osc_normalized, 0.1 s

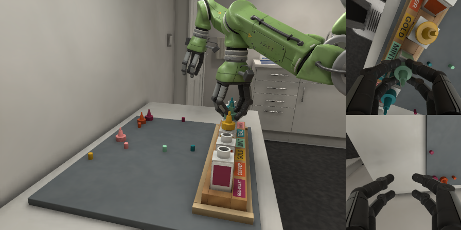R 590 -396 206, 23 -8 -97, 16 99 -4, 33, tips 18 -24 146, 18 24 146, -18 24 147, -18 -25 147. L 407 -44 143, 0 0 -100, 91 42 0, 6, tips 19 10 146, 18 -12 146, -18 -14 146, -18 13 146. Base. Camera 403 651 355, 23 -92 -31, -97 -25 2

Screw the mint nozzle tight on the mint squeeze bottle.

[0.000, 0.000, 0.000, 0.000, 0.000, 0.000, 0.48, 0.000, 0.000, 0.000, 0.000, 0.000, 0.000, 0.000, 0.000, 0.000, 0.000, 0.000, 0.000, 0.000, 0.000, 0.000, 0.002, -0.001, -0.327, 1.00, 0.000, 0.000, 0.000, 0.000, 0.000, 0.000, 0.000, 0.000, 0.000, 0.000, 0.000, 0.000, 0.000, 0.000, 0.000]
